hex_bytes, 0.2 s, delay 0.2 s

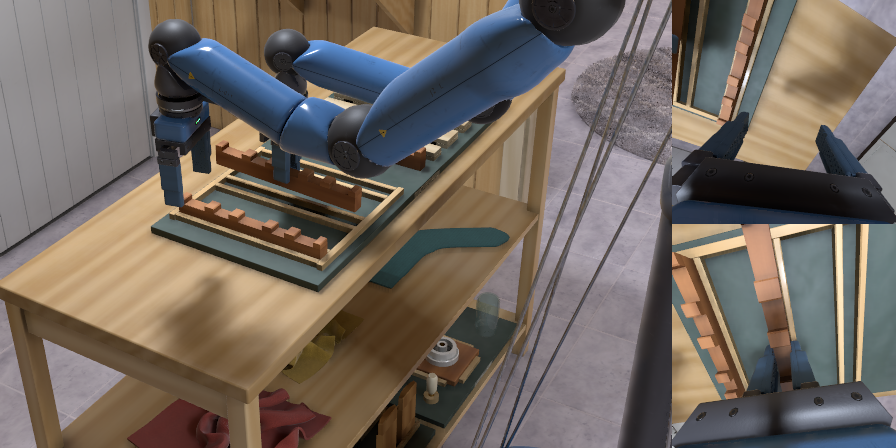R -92 913 1586, -4 100 2, 52 0 85, 21. L -233 822 1399, 0 100 0, -30 0 -96, 94. Base. Camera 999, 0 54 84, 100 1 0

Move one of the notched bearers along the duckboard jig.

7F580884E800800800FFF800800800800800800000800800800
